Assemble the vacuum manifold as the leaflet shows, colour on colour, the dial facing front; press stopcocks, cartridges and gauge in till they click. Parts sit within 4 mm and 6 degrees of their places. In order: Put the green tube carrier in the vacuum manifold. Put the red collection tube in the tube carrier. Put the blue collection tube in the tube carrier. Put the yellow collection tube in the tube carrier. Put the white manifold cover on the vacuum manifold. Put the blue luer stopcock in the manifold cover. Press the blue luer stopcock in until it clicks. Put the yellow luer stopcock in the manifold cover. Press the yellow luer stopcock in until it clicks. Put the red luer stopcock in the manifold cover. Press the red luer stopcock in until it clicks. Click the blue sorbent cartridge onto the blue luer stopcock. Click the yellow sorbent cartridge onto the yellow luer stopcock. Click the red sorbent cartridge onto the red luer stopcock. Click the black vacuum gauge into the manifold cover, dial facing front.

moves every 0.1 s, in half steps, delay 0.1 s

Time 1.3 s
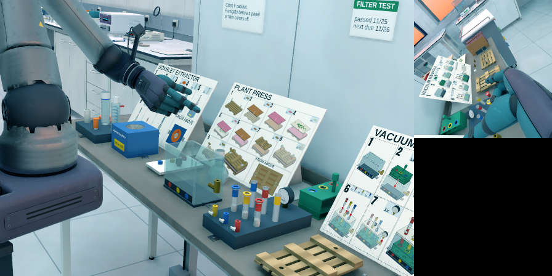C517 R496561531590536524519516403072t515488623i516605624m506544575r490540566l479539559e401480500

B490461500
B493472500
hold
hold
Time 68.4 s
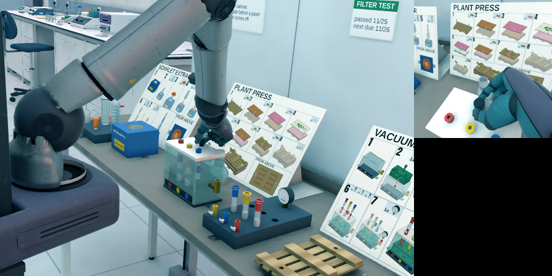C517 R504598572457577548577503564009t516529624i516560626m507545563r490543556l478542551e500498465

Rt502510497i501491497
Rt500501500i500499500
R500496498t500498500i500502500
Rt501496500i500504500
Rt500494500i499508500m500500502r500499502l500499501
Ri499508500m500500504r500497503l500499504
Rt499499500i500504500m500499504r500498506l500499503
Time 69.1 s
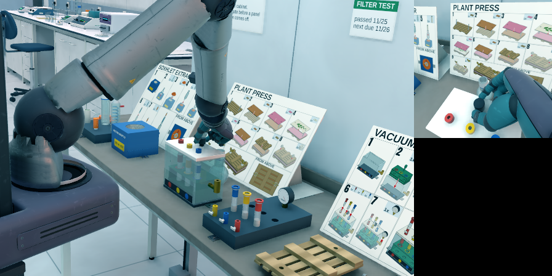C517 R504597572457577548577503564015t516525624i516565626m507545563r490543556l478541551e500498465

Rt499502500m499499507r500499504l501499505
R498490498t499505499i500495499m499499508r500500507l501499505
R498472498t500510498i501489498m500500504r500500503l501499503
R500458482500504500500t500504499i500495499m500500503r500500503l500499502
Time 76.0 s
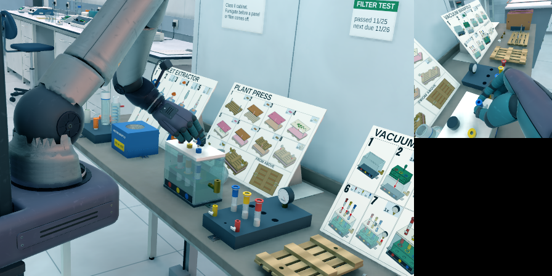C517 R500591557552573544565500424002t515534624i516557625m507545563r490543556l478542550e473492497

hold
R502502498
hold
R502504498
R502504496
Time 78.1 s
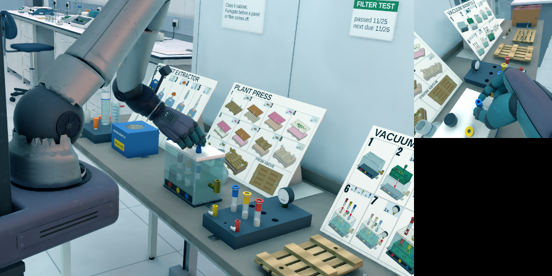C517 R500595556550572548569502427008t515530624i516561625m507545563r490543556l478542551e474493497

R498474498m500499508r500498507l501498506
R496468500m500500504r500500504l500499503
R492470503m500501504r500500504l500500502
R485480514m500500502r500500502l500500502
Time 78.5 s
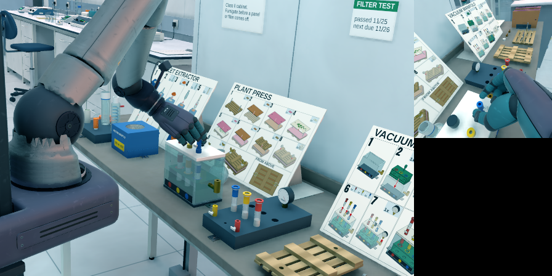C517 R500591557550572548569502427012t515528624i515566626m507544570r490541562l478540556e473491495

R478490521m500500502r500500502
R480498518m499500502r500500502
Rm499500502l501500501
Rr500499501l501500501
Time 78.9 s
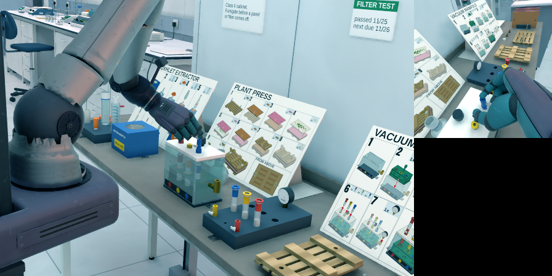C517 R497590560550572548569501427012t515528624i515566626m506544572r490541565l478540558e471491496

Rm500500502r500499501
Rm500500501l500500501
hold
R502500498
R502504496
R504506496502500502500
R502508496
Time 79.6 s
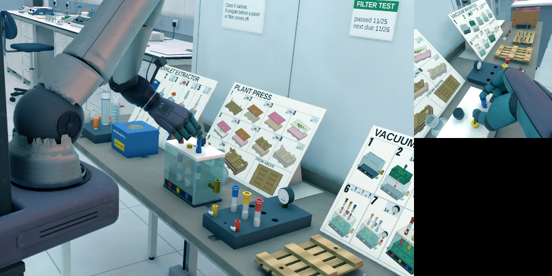C517 R497590560550572548569502427012t515528624i515566626m506543574r490540566l478539559e471491497

R502508496e510510503
R500512496500500500500
R500516496
R498516498
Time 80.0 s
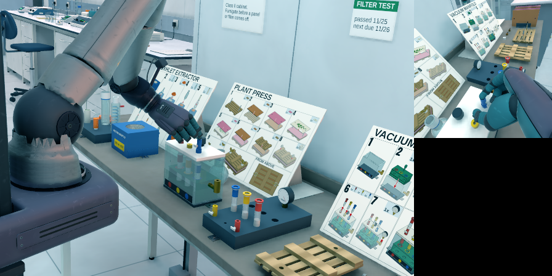C517 R497591560550572549568502427011t515528624i516564625m506543574r490540566l478539559e472492497

R498516500
hold
Ri498503501
Ri497503501
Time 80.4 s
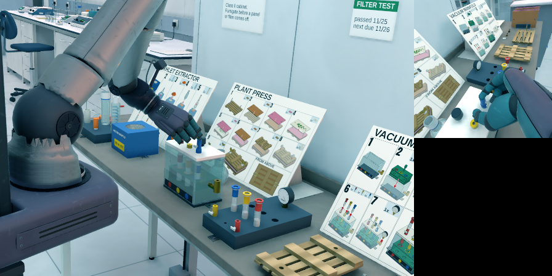C517 R497591559551571549568501427010t515528624i516563625m506543574r490540566l478539559e473493498

Ri497504501
hold
R500512500t500499500i497506500
R498496498i496507501
R495482493i496507501
R482478462i496507501
R470484429500502502500i497505500
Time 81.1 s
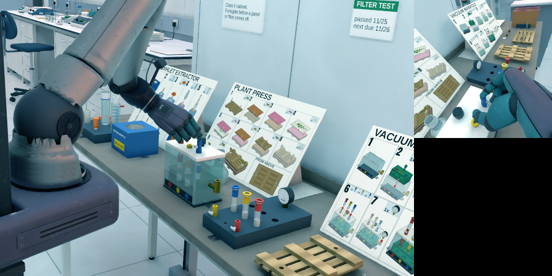C517 R496590559550572549569502427014t515527624i514569626m506544574r490540566l478539559e472491496

R483512403500506500500i499500499
R510544394500510500500i501497499
R536568393498512500500i501496500
R548576392498514500500
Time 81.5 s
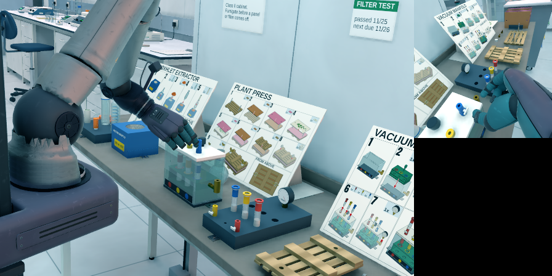C517 R495593545551572547566502425014t515527624i515569625m506544574r490540566l478539559e471488492

R548576392496514500500
R548576392498514500500
R547578400498512500500e553544508
R546580410498512500500
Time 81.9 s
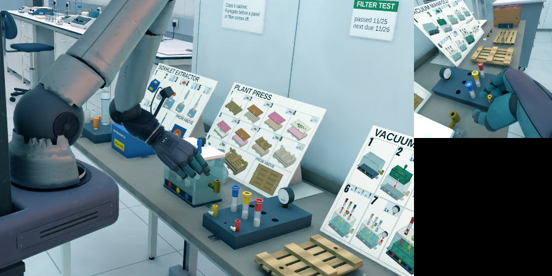C517 R504606528555572542560501420013t515527624i515567626m506543574r490540566l478539559e477492493

R539582437
R532578464498506500500
R523566487
R516552498
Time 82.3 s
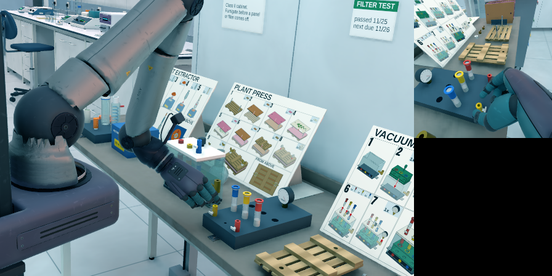C517 R510619518556573539557500418013t515527624i515567626m506543574r490540566l478539559e485501496

R508532501
hold
hold
hold
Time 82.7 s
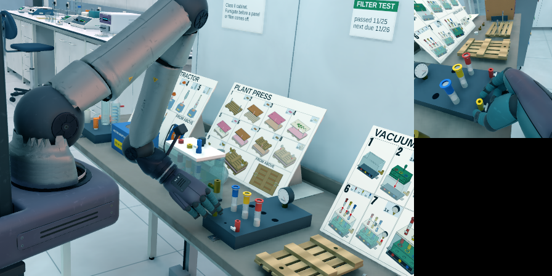C517 R512624518557573538556500417013t515527624i515567626m506543574r490540566l478539559e488507500

hold
Rt500503501i500493500
R500498496
Rt500504500i501493499
Rt500506500i501493500
R500498498t500506500i501494500
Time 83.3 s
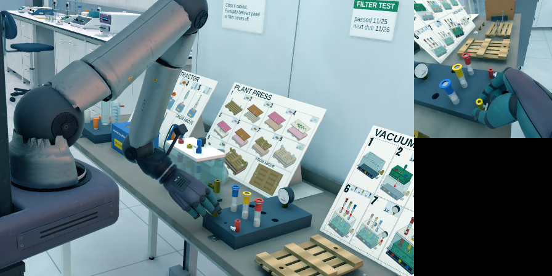C517 R512624518557573538556500417006t515531625i516560626m506543574r490540566l478539559e488507500

Rt500505500i501494500
Rt500503499i500495498
Rt500507497i501491496m500500498r500500498l500500499
Rt501512496i502488495m500500497r500500497l501500497
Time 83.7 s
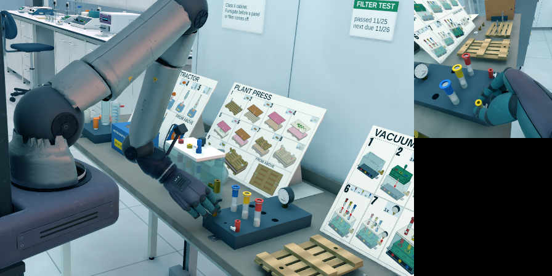C517 R512624518557573538556500417003t515532625i516557626m506543574r490540566l478539559e488507500

Rt501513496m500500497
R500490498m500500497r500500497
R500476498m500500497r500500497l501500498
R496454498m500500497l500500498
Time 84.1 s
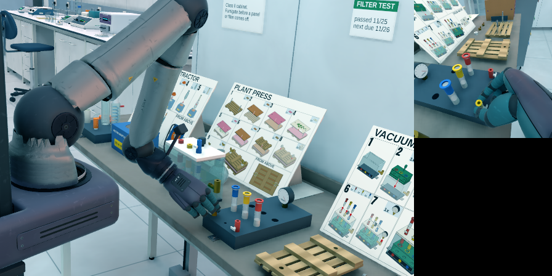C517 R512624518557573538556500417002t515533624i517556625m506544570r490540563l479540556e488506499

R490430501m500500497r500500497l500500498
R482412516500498500500m500500497l500500498
R472404539500496500500t502513496m500500497r500501497l500501498
R463408567500494500500
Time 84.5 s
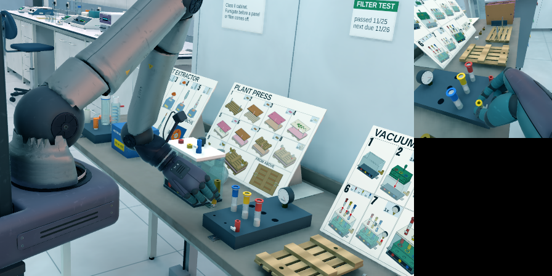C517 R510612519556573538557500418002t515533624i517556625m506544567r490540560l479540554e482495493

R458418589502494500500m500500497r500501498l500501498
R455428602500494500500
R456434608500494500500e473488511
R456434610500492500500t501512496m500501499r500501499l500501499
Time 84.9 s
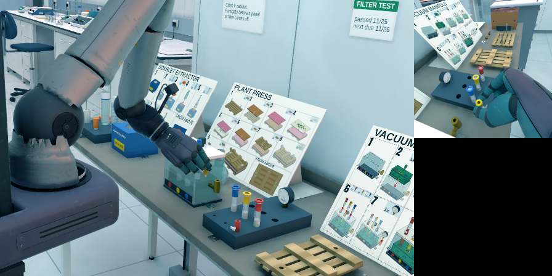C517 R503599534555573540559500420001t516534624i517556625m506544564r490541557l478541552e474489492

R456434610502492500500
R456436608502492500500
R458440607502492500500r499501499
R467460596
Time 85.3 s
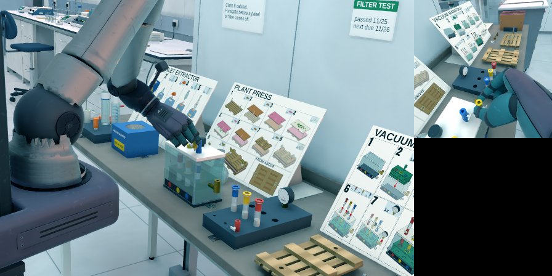C517 R496589552553573543563500422002t516534624i517556625m506545563r490542556l478542551e470490495

R485494576500494500500
R500524550
R511538529
R510532513
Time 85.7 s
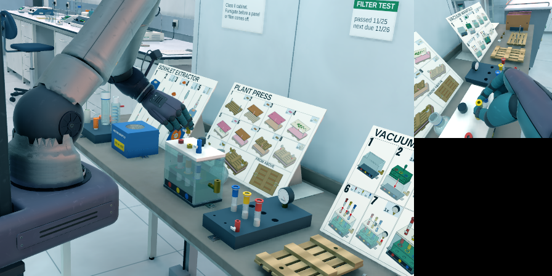C517 R493588565552573544565500424002t516534624i517556625m506545563r490542556l478542551e470494502

R506518503
hold
hold
hold
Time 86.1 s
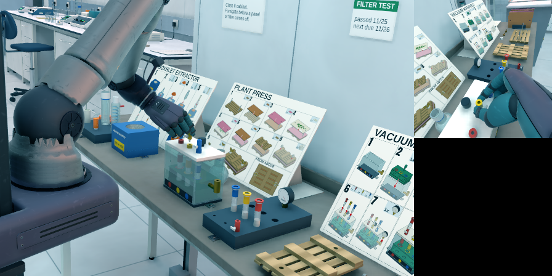C517 R494591566552573544565500424002t516534624i517556625m506545563r490542556l478542551e470496503

R501500494
R501500492
R501502492
R501504494
R502506496
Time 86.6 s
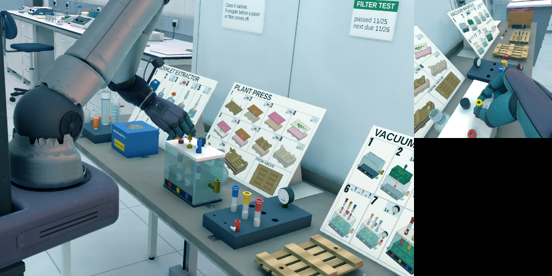C517 R494591566552573544565500424002t516534624i517556625m506545563r490542556l478542551e471496503

R500508496
R500508496
R500508496
R502508498500496502500
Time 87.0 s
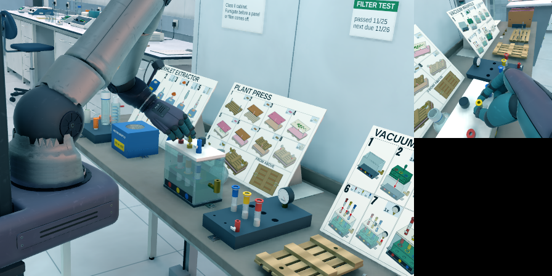C517 R494593565552573544565500424002t516534624i517556625m506545563r490542556l478542551e471497504

R502506498499492506500
hold
R502500496
hold
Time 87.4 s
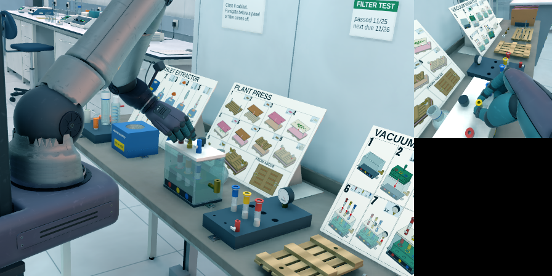C517 R494594565548575545568501426002t516534624i517556625m506545563r490542556l478542551e472496503

hold
hold
R502500498t501506498i500494498
R502502498t500501500i500499500
Rt500498500i500502500
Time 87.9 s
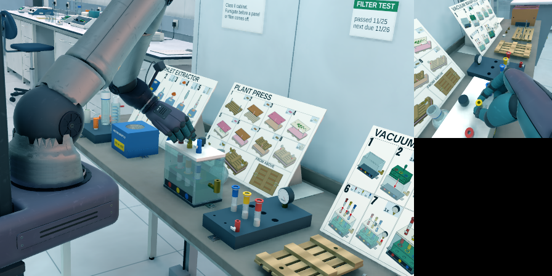C517 R494594565548575546568501426002t516533624i516556625m506545563r490542556l478542551e472496502

R500502498t500496500i500504500
Rt499494500i499509500m500500502r500499502l500499501
R500498498i499509500m500500504r501497503l501497503
R500486496t500499500i499505500m500499504r500499506l500499504
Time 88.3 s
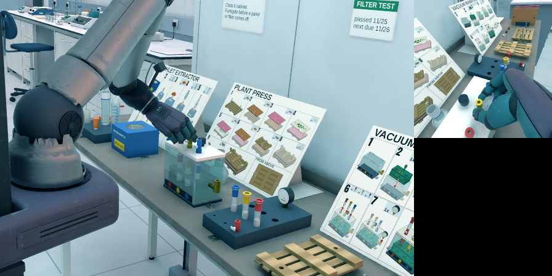C517 R494595566548575545568501426012t515527624i516564626m506545565r490541558l478541552e472497503

R498474496t500501500m500499507r500499504l500499503
R496466498m500500504r500500503l500501504
R493468505m500501504r500500502l501499504
R486478516m500500502r500500502l501499504
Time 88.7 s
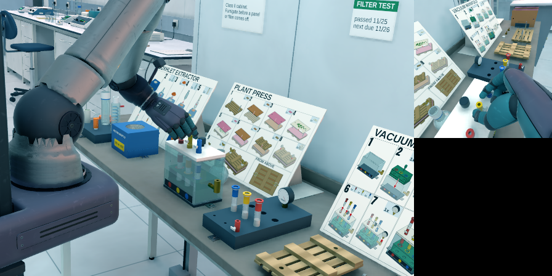C517 R494591566548575545568501426012t515528624i515566626m506544571r490540562l478540557e471494501

R478490523m500500502r500500502
R480498518m500500502r500500502
Rm500500502r500500502
hold
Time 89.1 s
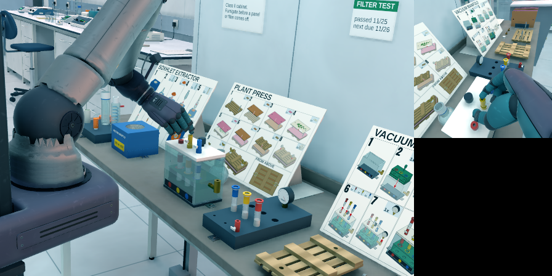C517 R491589569548575545568501426012t515528624i515566626m506544573r490540565l479539559e470495503

hold
R500502498
R500506498
R500508496
R500508496
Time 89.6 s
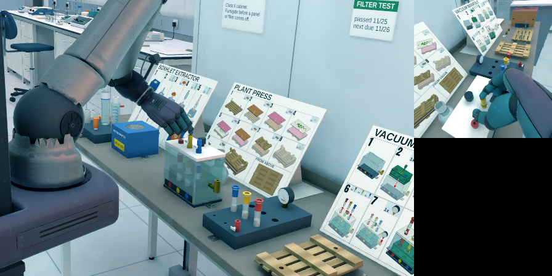C517 R491590569548575545568501426012t515528624i515566626m506544574r490540566l479539559e470496503

R498510496
R498514496
R498516496500498502500
R500518498
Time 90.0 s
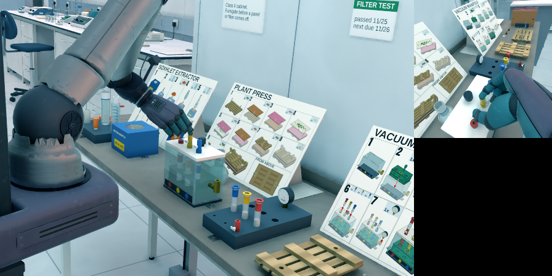C517 R491591569549574546568501426011t515528624i516564625m506544574r490540566l479539559e470496504

R500516498i498501500
Ri498502500
Ri497502500
Ri497503501
hold
Ri497503501
R498506498t500499500i496506501
R498490498
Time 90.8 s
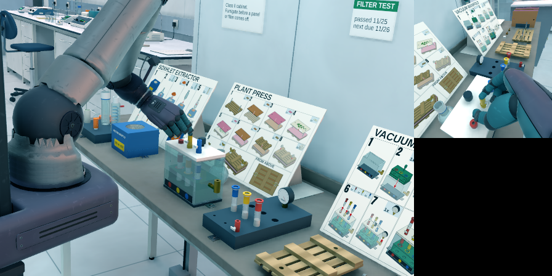C517 R491591569549574546568500427011t515528624i516564625m506544574r490540566l479539559e470496504

R488480481i496506501
R474476449502502502500t500499500i497506501
R476484416
R502506397502504500500i500499499e507468455
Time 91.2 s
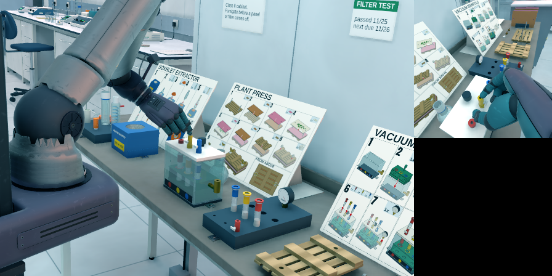C517 R488589565548575546568501427015t515527625i514570626m506544574r490540566l479539559e468492500

R532528390500506500500i501497499
R552540387500508500500i501497499
R558544387500508498500
R559544385500508498500
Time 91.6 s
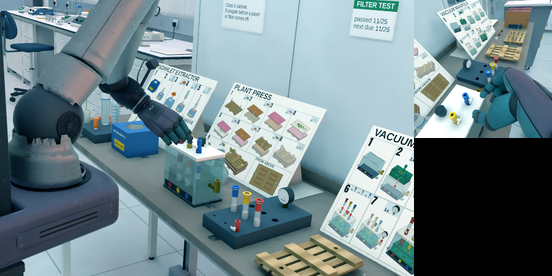C517 R492592550549574545566502425014t515527624i515567626m506544574r490540566l479539559e471489494

R562546386500508498500
R562546386500508500500
R562546386500508500500
R560546387500508500500e539510473
